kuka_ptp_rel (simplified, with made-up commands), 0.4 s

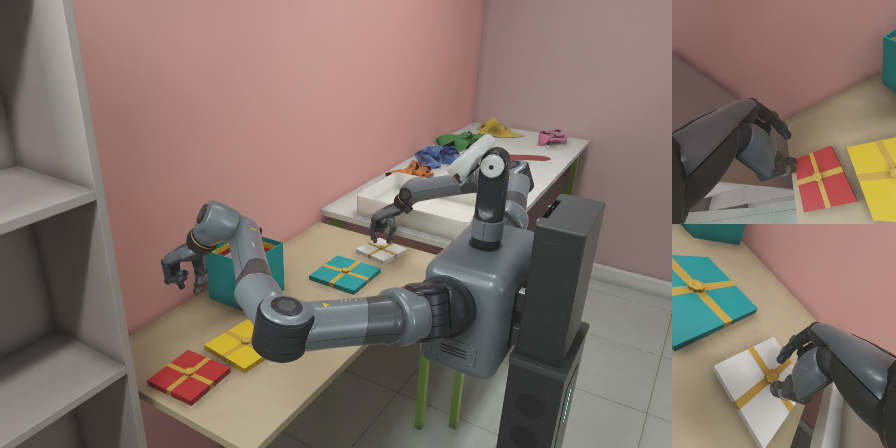R joints 44 99 -62 94 108 -34 -12, 567 -515 804, 0 1 -100, 97 23 0, 16, tips 16 24 124, 25 69 125, 6 44 75, -13 40 66. L joints 75 83 -62 108 70 -73 60, 641 301 993, 0 0 -100, -97 -23 0, 17, tips 16 -23 123, 26 -69 125, 6 -44 74, -13 -40 66. Torso joints 519. Base. Camera -288 1114 1698, 49 -77 -42, -84 -54 1

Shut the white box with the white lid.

R: PTP_REL {A1 -0.21, A2 -0.29, A3 -0.11, A4 -0.26, A5 0.00, A6 0.28, A7 -0.20}
R: GRIP(16.0)
L: PTP_REL {A1 0.03, A2 -0.04, A3 0.00, A4 0.00, A5 -0.02, A6 -0.05, A7 0.02}
L: GRIP(17.0)
